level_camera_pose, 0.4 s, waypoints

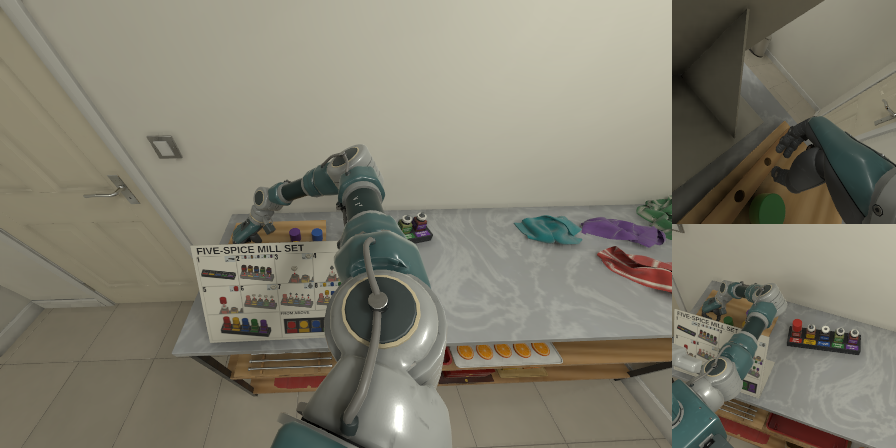R -296 624 486, 1 100 -1, -94 0 -34, 20, tips 15 29 125, 23 64 125, 6 64 125, -10 40 66, -22 39 59. Base. Head -70 45. Camera 710, 0 71 71, 100 0 0
R426656371501600499406500466020t500500500i500500500m500500500r500500500l500500500 B500500500 E500500

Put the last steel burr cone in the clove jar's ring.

R425656372501600499406501466020t500500499r500500499 B571528503 E504500
